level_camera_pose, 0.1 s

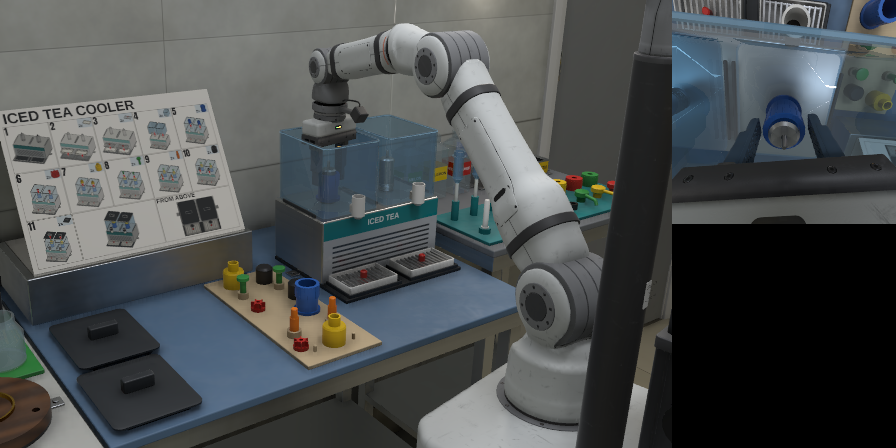R -5 493 1581, 0 100 -1, -69 -1 -73, 54. Camera 691, 1 35 94, 100 -2 0
R499623645500600499431499427054

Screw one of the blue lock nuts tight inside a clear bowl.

R499623645500600500445500416054
